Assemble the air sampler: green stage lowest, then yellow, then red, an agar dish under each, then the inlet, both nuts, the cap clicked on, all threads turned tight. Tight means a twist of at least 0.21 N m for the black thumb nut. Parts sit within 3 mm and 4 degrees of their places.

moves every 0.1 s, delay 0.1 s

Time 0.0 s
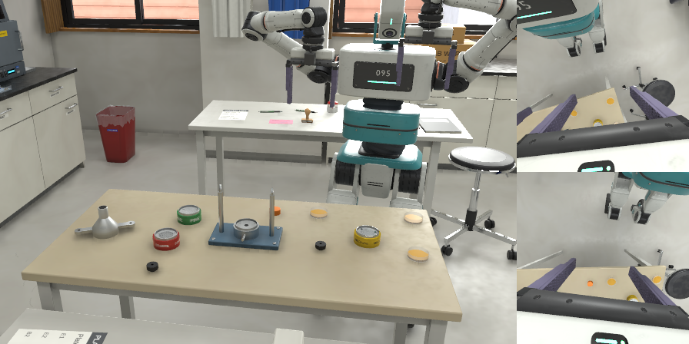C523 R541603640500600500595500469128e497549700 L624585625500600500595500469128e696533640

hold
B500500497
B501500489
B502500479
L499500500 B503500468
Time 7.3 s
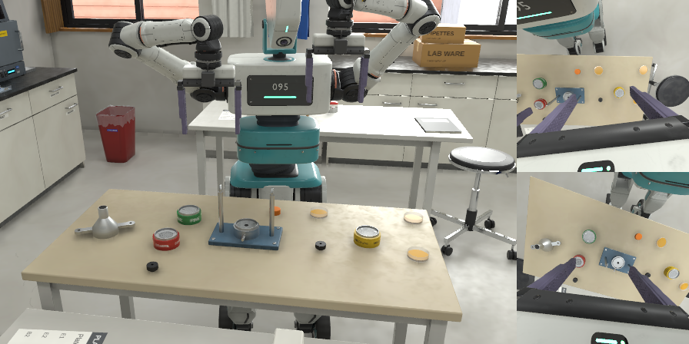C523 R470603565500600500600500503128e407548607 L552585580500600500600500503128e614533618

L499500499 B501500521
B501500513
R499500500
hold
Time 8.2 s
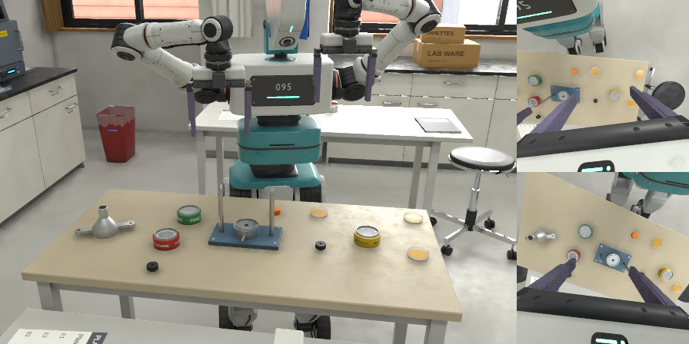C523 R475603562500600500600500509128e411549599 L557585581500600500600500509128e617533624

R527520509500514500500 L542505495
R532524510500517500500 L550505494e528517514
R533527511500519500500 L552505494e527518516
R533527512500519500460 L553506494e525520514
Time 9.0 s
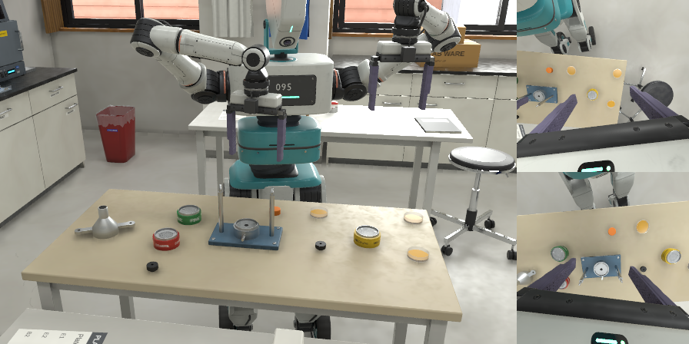C523 R500623571499600500592501461128e429544591 L596590577499600500600501509128e638549634

R533527511500519499463e536496492 L528517496e511515507
R533527511500519499500e538497493 L514517498
R533526511500519499500 L505511499
R533527511500519499500
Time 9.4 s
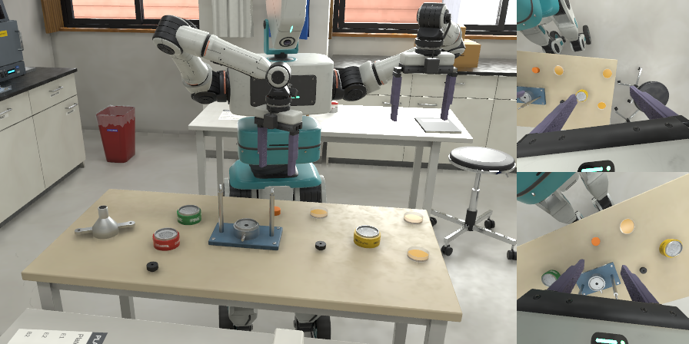C523 R515635576499600500577501436088e445543587 L608598576499600500600501509128e643556637

R533528511500519499500
R534528511500519499500
R534529512500518500500
R533531511499518500500e544508502
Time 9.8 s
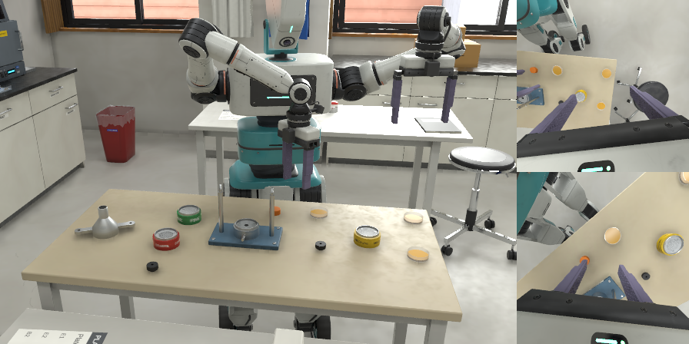C523 R529647581500600500555501417075e463545584 L609598575500600500600500509128e643556637

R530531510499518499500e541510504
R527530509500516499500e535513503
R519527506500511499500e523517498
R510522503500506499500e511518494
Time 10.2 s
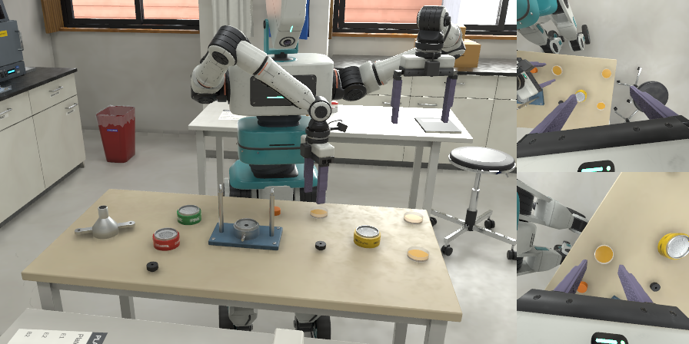C523 R543661586499600500532501405075e481550585 L609598575500600500600500509128e643556637

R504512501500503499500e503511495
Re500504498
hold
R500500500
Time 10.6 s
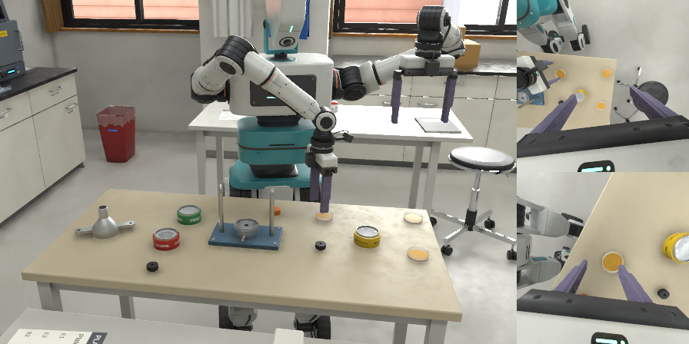C523 R545667586500600501525501403075e485555583 L609598575500600500600500509128e643556637

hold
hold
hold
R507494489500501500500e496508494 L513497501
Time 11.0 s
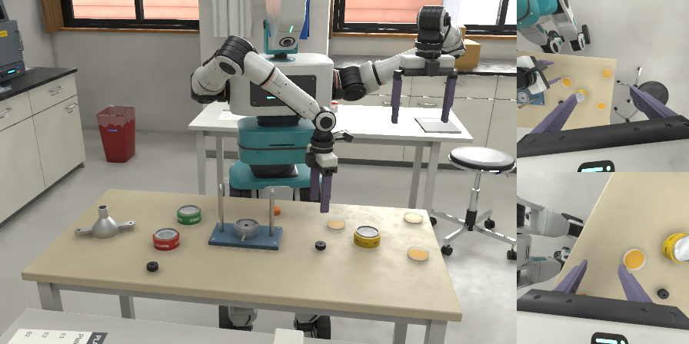C523 R545667586500600500526500403075e484555583 L609598575500600500600500509128e643556637

R514489477499503500500e497515491 L524494502
R518489469500505500500e503515494 L524499502
R520493467500506500500e509515497 L518505502
R514504476e508520495 L510505501
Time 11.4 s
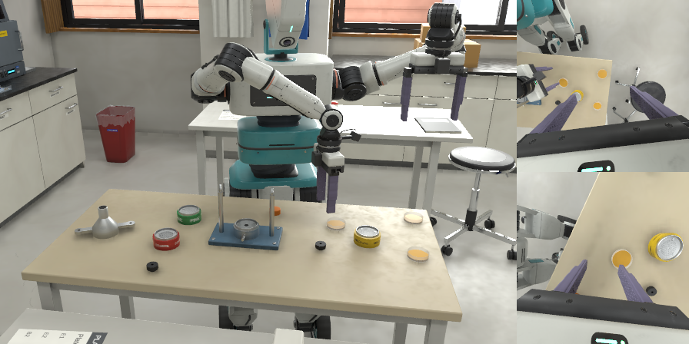C523 R550663578500600500522500402075e484560581 L616597576500600500600500509128e645558640

R507514488499502500500e504521494
R502512497e501513496
R501504500
hold
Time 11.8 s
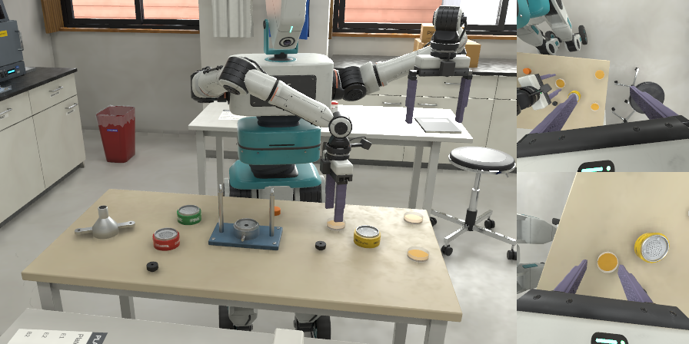C523 R554667571500600500518500402075e487568579 L619599576500600500600500509128e646560641

hold
R503505494
R506510490e503516497
R504514493e501520495
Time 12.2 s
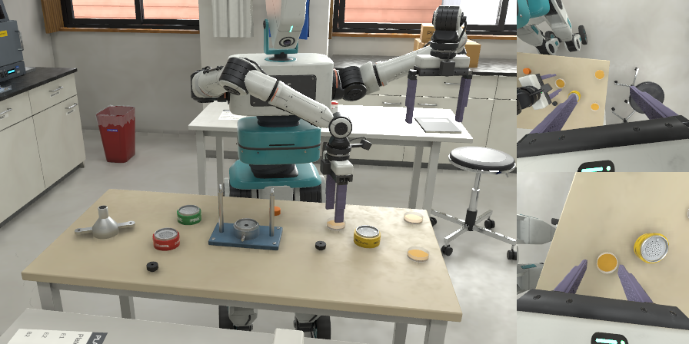C523 R555667570500600499518499402075e487569579 L619598576500600500600500509128e646559641

R501515497e500516496
R500510499e500509498
Re500502500
hold
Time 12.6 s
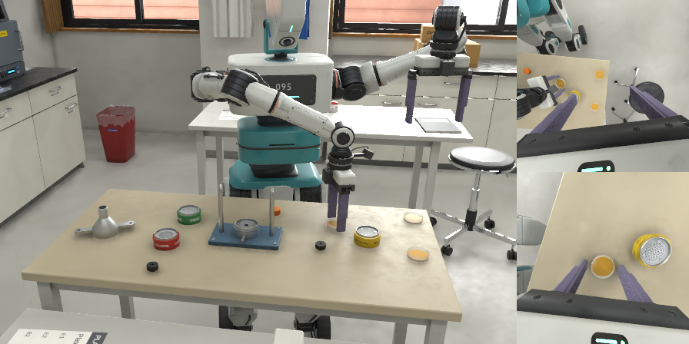C523 R556673568500600500518500402075e488576577 L619598576500600500600500509128e646559641

R500500500500500500475
hold
R500500500
hold
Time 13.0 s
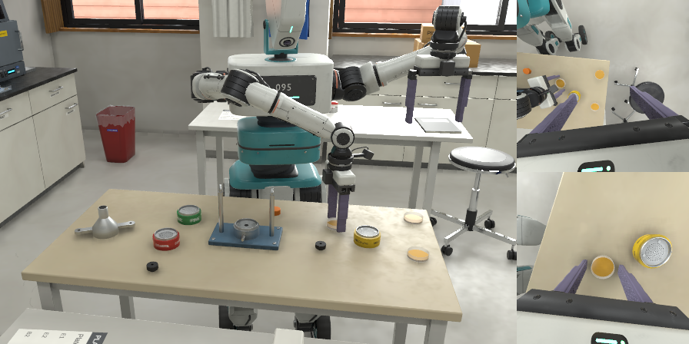C523 R556673569500600500518500402075e488576577 L619598576500600500600500509128e646560640

hold
hold
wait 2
R497487499
R493473498
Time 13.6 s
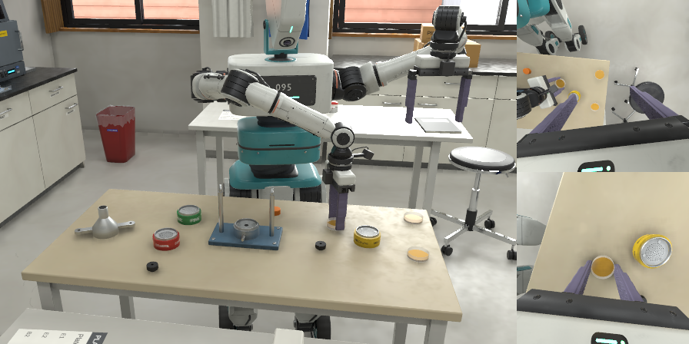C523 R556673569500600500518500402053e488576577 L619599576500600500600500509128e646560640

R484463495
R474459494
R467459492
R463462490
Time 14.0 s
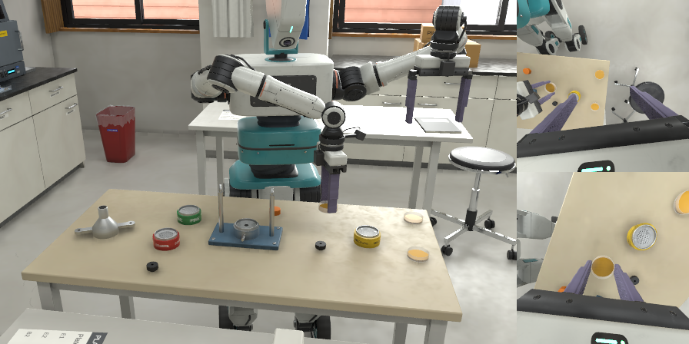C523 R548656566501600499518499402053e479566577 L619599576500600500600500509128e646560640

R461464490
R461466490e462480504
R460467490e462481507
R459468489e462484508
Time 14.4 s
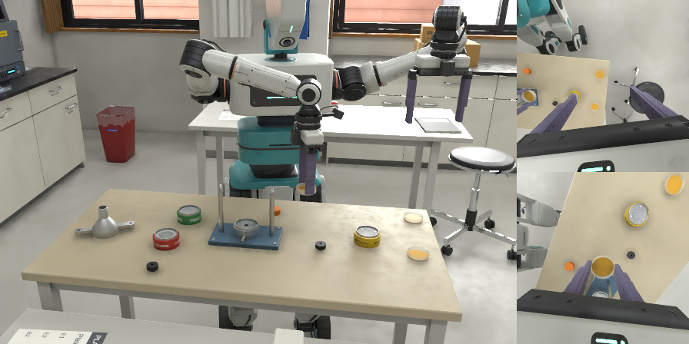C523 R531641562501600499518499402053e461556577 L619598576500600500600500509128e646559641

R458469488e461488509
R456472488e462492510
R453480488e461496511
R452490487e462501510
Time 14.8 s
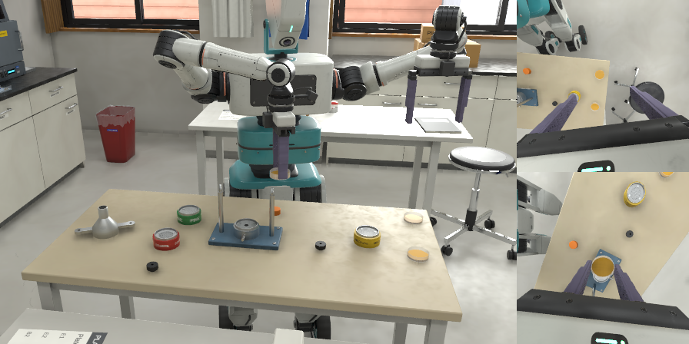C523 R512628556501600499518499402053e444551581 L619599576500600500600500509128e646559641

R456510488e466509506
R463528490e473515502
R475542493e482518498
R486549496e491520494
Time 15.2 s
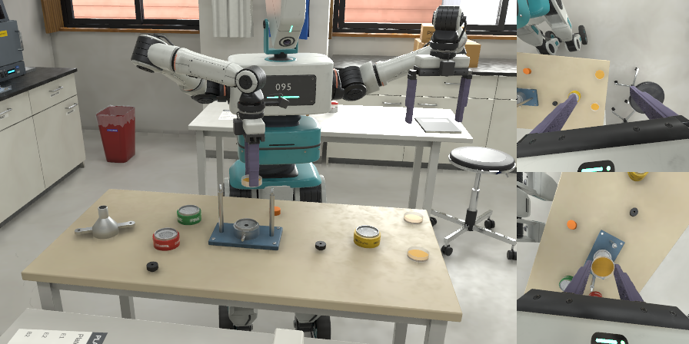C523 R494634552500600500518500402053e428554584 L619598576500600500600500509128e646559641

R493549498e498520491
R497544499e501518491
R499535500e502515493
R500525500e502511495
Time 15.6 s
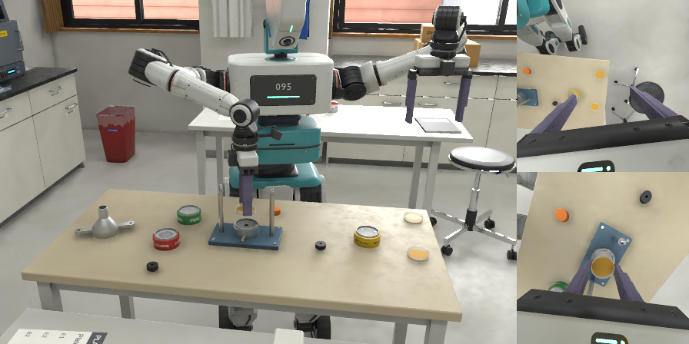C523 R491655551500600500518500402053e426563581 L619598576500600500600500509128e646559641

R501513500
hold
hold
hold
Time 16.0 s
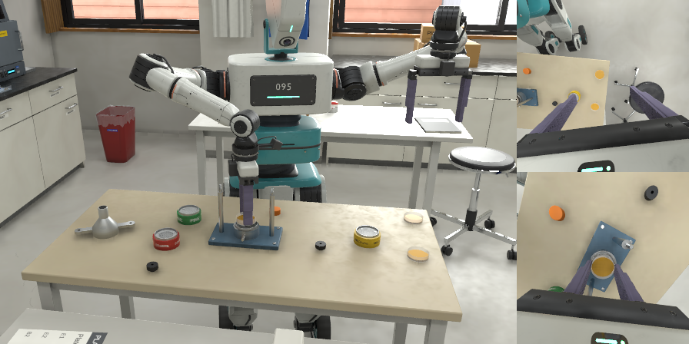C523 R492660551500600500518500402053e427566579 L619598576500600500600500509128e646559641

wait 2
R500501500
R500503500
R500505500
R500505500
R500506500
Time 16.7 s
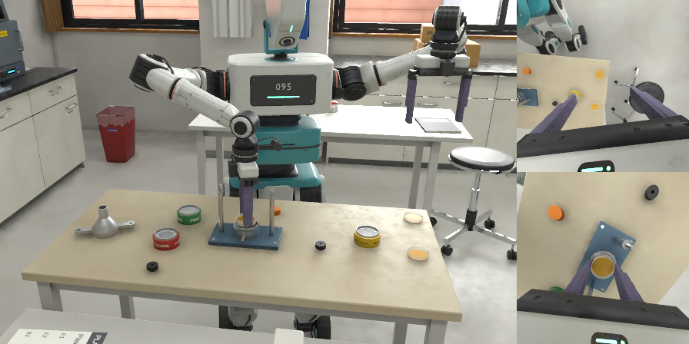C523 R492661551500600500518500402053e427566579 L619598576500600500600500509128e646559641

R500506500
hold
hold
R500501500500500500516
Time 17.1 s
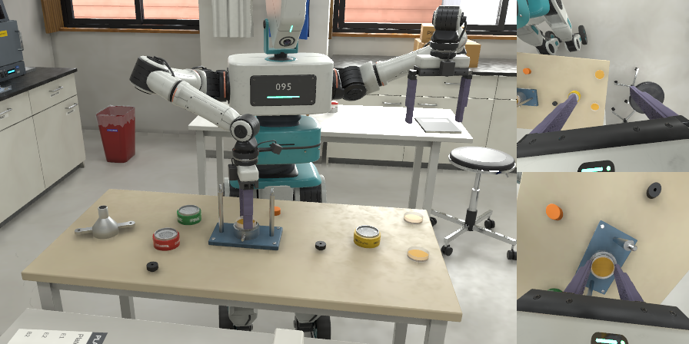C523 R492663551500600500518500402053e428567578 L619598576500600500600500509128e646559641

hold
hold
hold
R500498500
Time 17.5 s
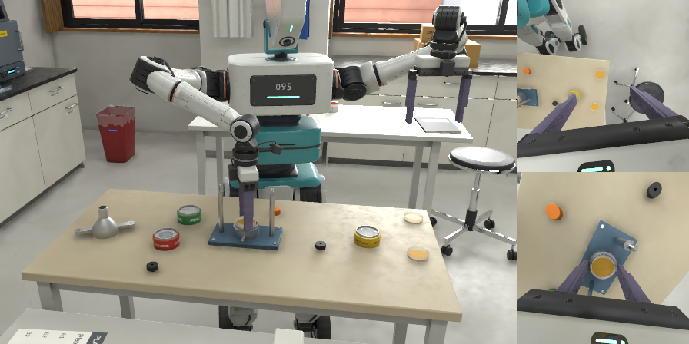C523 R492663551500600500518500402069e428567578 L619599576500600500600500509128e646559641

R500488502
R499477505
R495474518
R491477532
